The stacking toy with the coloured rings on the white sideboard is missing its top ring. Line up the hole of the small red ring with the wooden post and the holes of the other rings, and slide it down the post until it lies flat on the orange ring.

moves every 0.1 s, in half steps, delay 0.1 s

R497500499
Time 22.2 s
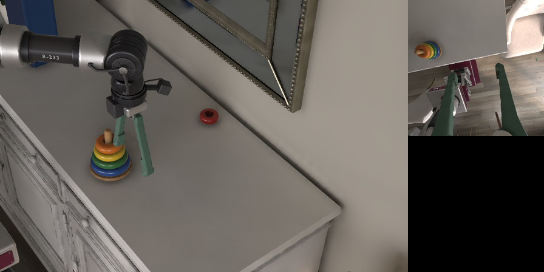C543 R470756509500600500561500421096e381693509

R500502504
R503506516501500497500
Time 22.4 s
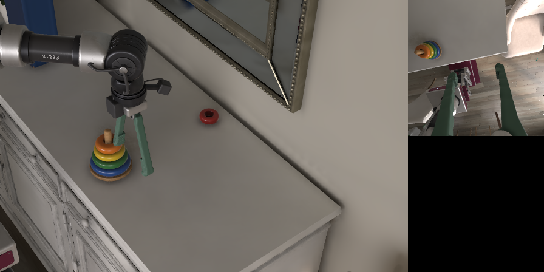C543 R470756510500600500561500421096e381693509

R510516540504500494500
R516526563507500492500
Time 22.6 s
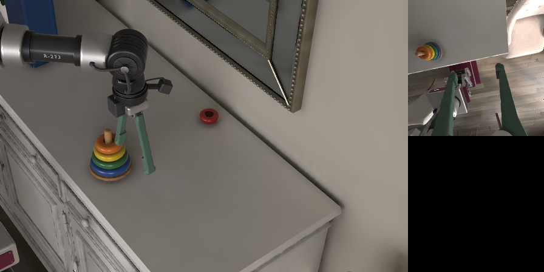C543 R471758514502600501561500421096e380693510

R525534581506502490500
R529538590507502488500
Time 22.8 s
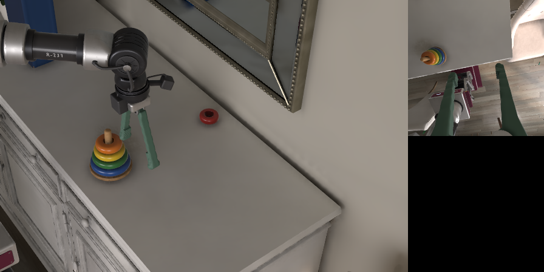C543 R474762523505600504561500421096e381693511

R530538596509500487500
R530540596509500487500
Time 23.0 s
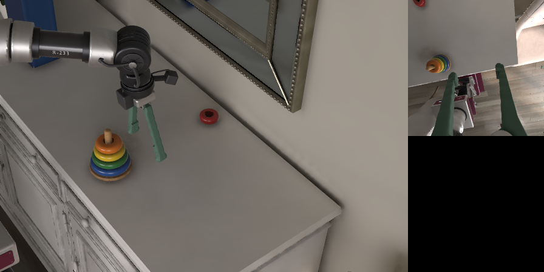C543 R477766534509599507561500421096e382694513

R531540598510502489500
R532540600509502487500
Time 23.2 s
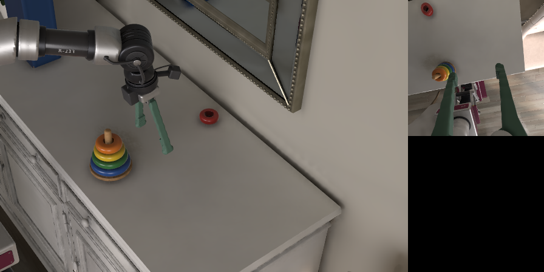C543 R481771544513599510560500420096e385694516

R529540599509500487500
R528540597509500487500
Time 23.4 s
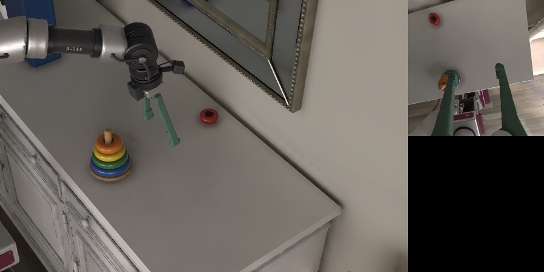C543 R484775556517598513560500420096e387696518

R530538596509502487500
R531538598509502487500
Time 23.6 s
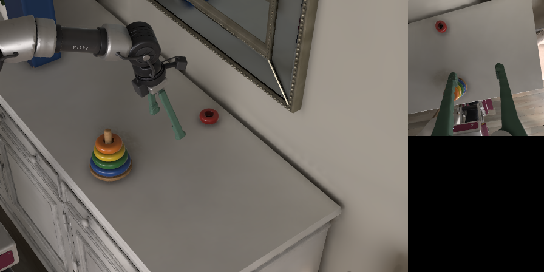C543 R487780566521596515559500419096e390697521

R531540598509500487500
R532540596509500487500
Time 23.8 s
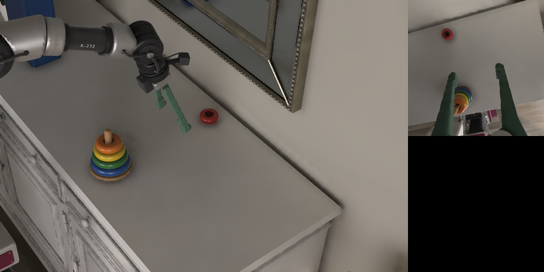C543 R491784577525595518559500419096e394699525

R533538597511500486500
R532538600511500486500
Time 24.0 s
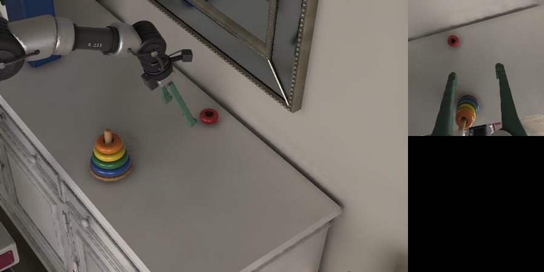C543 R494789588529593521559500419096e398702530

R531540598509502487500
R532542596509502487500
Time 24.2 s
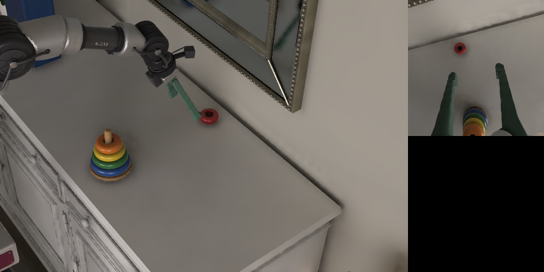C543 R498793599533591524558500419096e401706535

R532548591509502487500
R534556586509500487500
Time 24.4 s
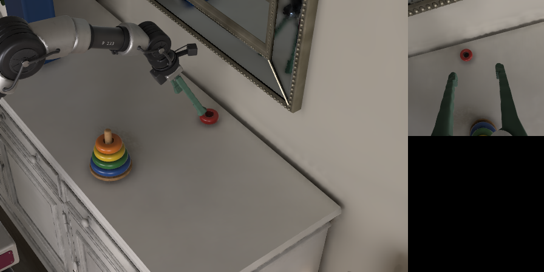C543 R501798610537589527558500418096e405710541

R532564573507500488500
R530568554
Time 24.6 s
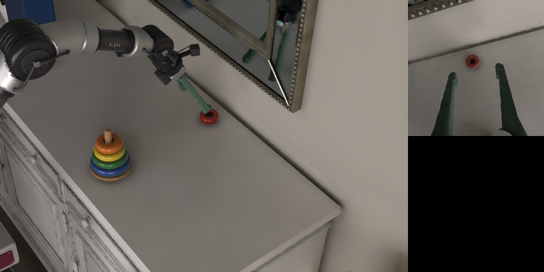C543 R505806618540587529558500418096e409715547

R522558534
R516542515
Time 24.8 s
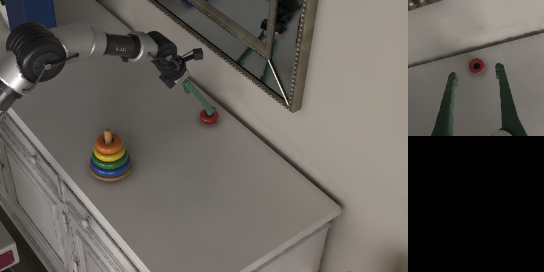C543 R507813623541586529558500418096e412721552

R506520504
R500504500501500497500
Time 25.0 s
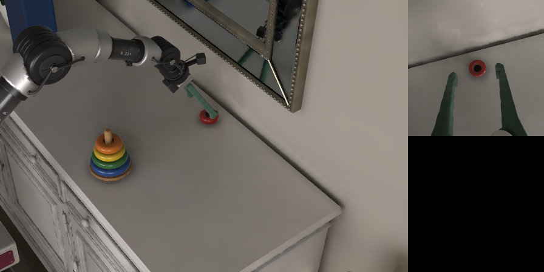C543 R508815624541586529558500418096e413723553

R498498496
R498498496
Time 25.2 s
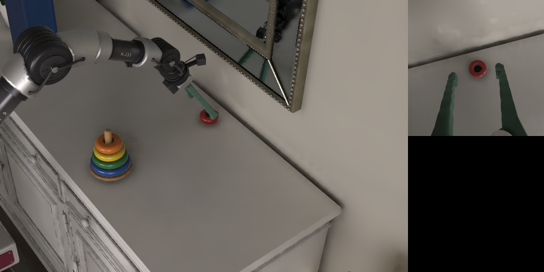C543 R508816624542586529558500418096e413722553

hold
hold
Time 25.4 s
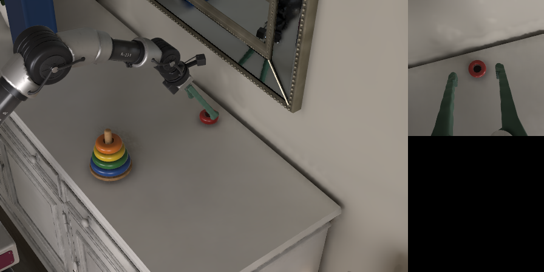C543 R509816624542586529558500418096e413723553

hold
R494496496
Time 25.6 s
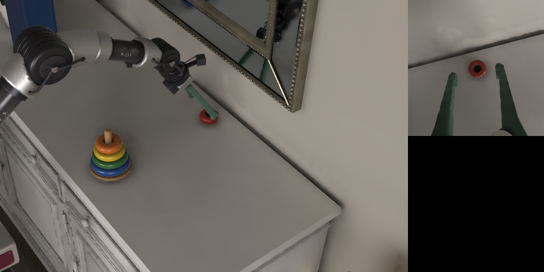C543 R509816624542586529558500418096e413723553

hold
hold
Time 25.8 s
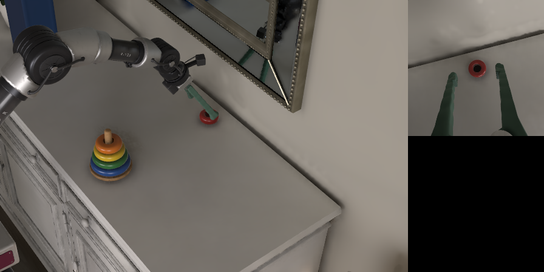C543 R508815624542586529558500418096e413722553

hold
R500504500
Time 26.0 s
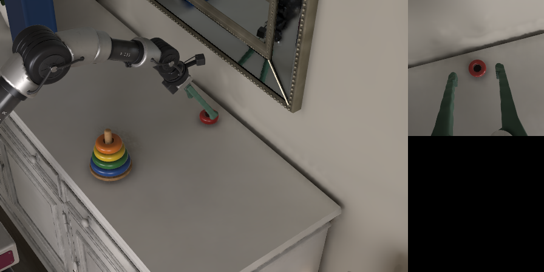C543 R508815624542586529558500418096e413722553

R504512500
R511524504
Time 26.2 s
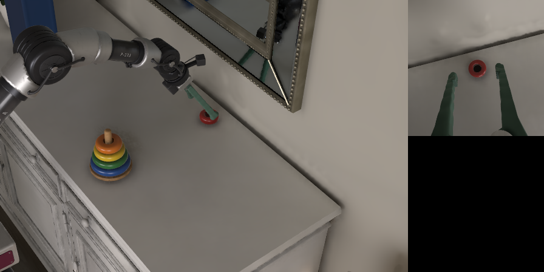C543 R509817624542586529558500418096e414723553

R514532507502500499500
R512536507
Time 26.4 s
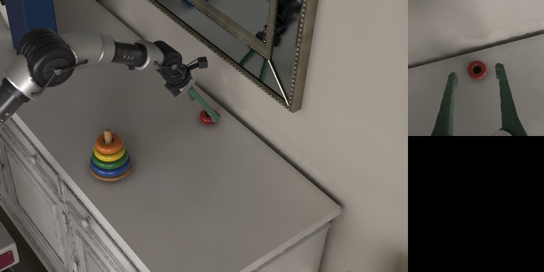C543 R511820625542586530558500418096e416726554

R512532506500500500484
R508524503
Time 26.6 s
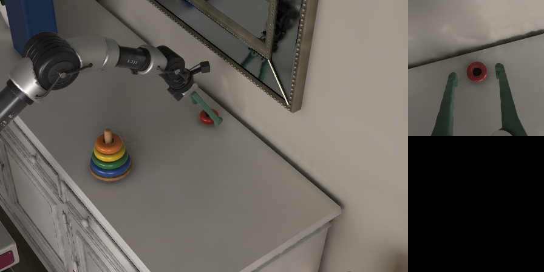C543 R512824626542586530558500418095e418729556

R503518501
R500506500
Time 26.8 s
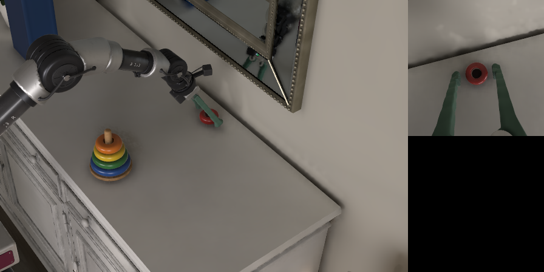C543 R513827626542586529558500418080e419731556

hold
hold
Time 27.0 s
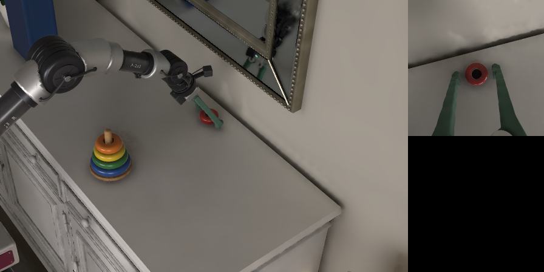C543 R513827627542586530558500418080e419731556

R496498497502500499473
hold
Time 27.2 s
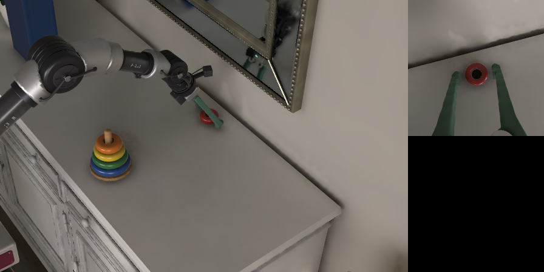C543 R513827626542586530558500418072e419731556

hold
hold
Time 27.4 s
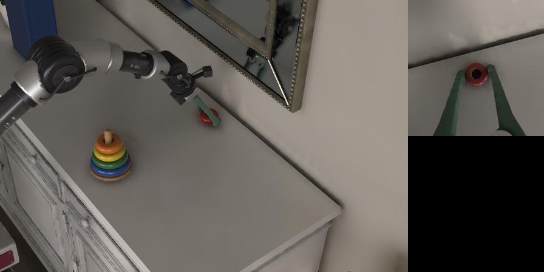C543 R513827626542586530558501418056e419731556

hold
R496498497500500500496
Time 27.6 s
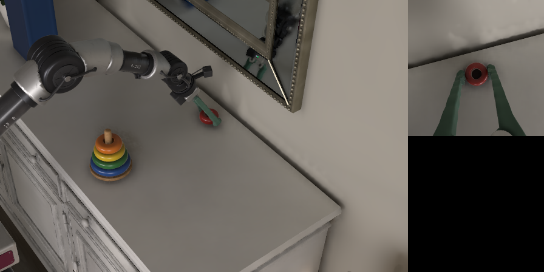C543 R513827626542586530558501418056e419731556

hold
hold
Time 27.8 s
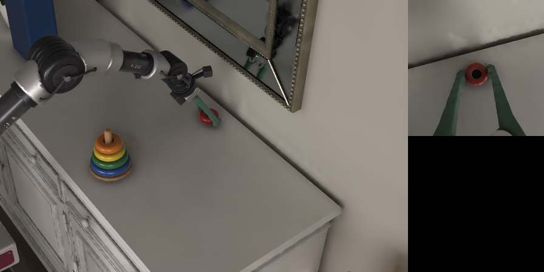C543 R513827626542586530558501418056e419731556

R495484498
R491468495
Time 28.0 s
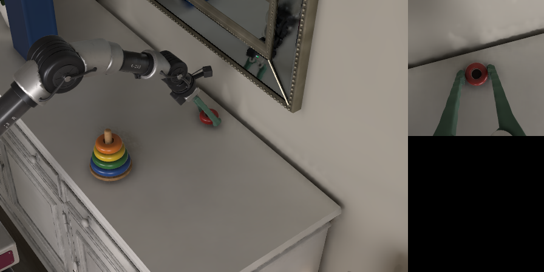C543 R513826626542586530558500418056e419730556

R477448484
R461434470
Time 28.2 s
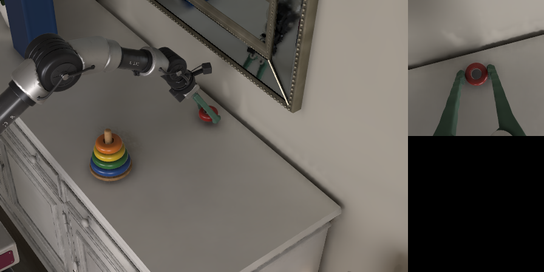C543 R511821625542585530558500418056e416726554

R442432457500502500500
R427436448
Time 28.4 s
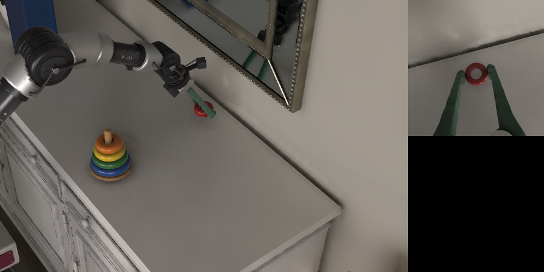C543 R506814621543585530557500418056e411719550

R420440443498502501500
R421442440
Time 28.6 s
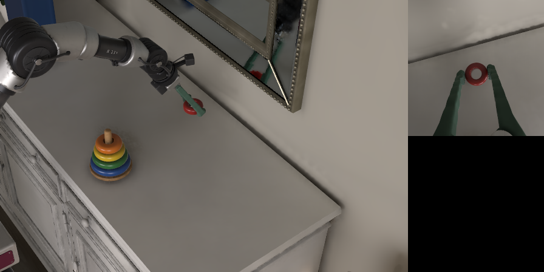C543 R498807615544585530557500418056e403710545

R422442442
R422442442
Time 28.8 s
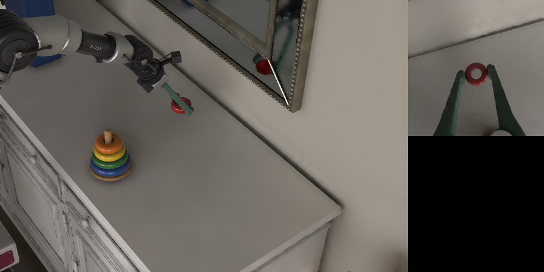C543 R489801608544585530556500417056e394703540

R421442440499502503500
R421442440
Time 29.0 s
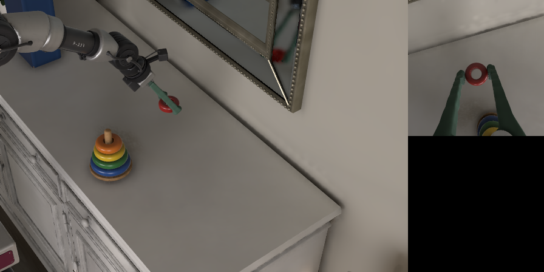C543 R481795602544585530556500417056e386697534

R418448439
R415456436
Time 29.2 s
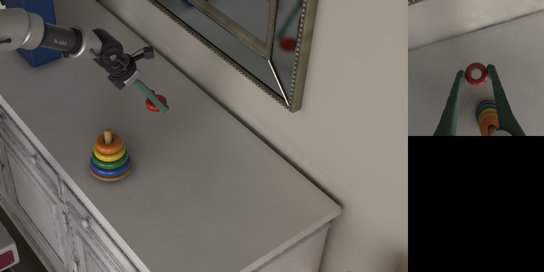C543 R473790596544585529556500417056e376693528

R414468434499502503500
R411478434
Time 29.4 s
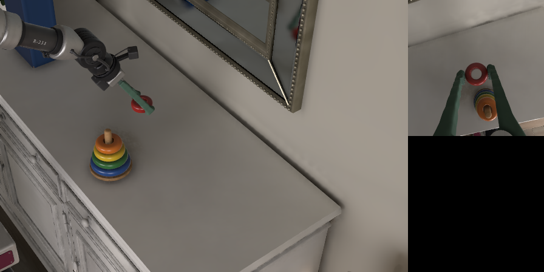C543 R464786588544585529555500417056e366690522

R416488438
R424496443
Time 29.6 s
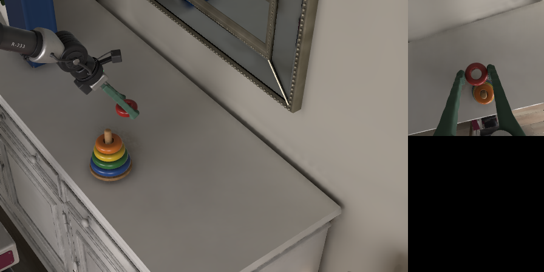C543 R455785582544585529555500417056e357688516

R447500459
R468500473498502501500
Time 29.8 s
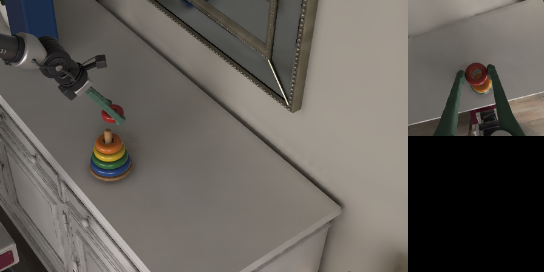C543 R448785577544585529555500417056e350688513

R485500487
R493498494498500501500
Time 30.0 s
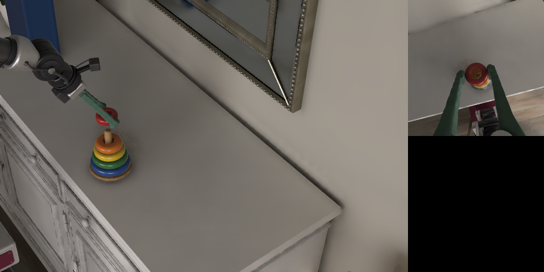C543 R447785576544585528554500416056e348688512

hold
hold
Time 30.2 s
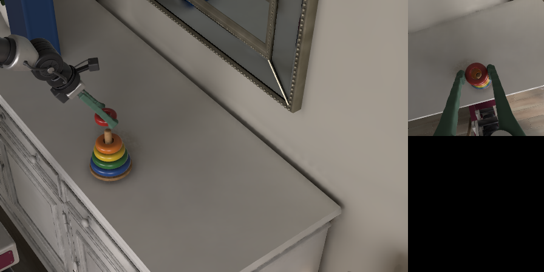C543 R447785576543586528555499416056e349688512

hold
hold
hold
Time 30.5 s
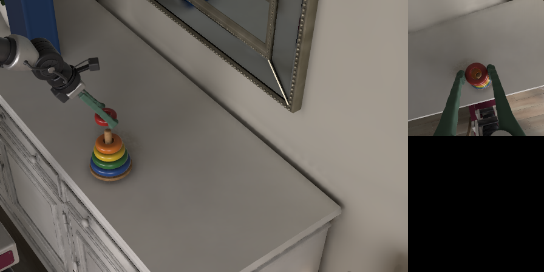C543 R447785576543586528555499416056e349688512

R499498494
hold
hold
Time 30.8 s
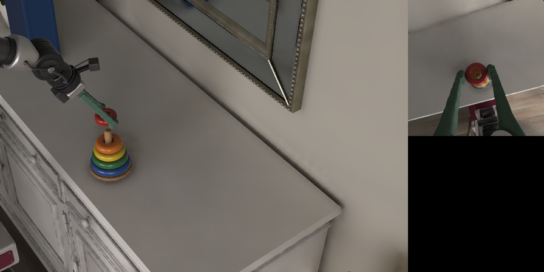C543 R447785575543586528555499416056e349688512

hold
R498504496
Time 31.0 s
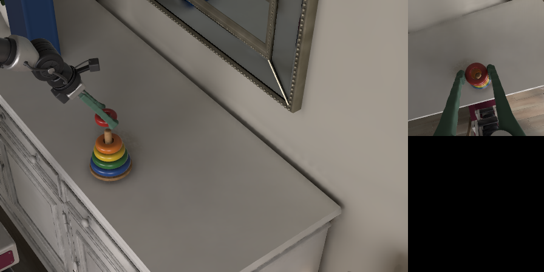C543 R447785575543586528555499416056e349688512

R498512496
R498522496
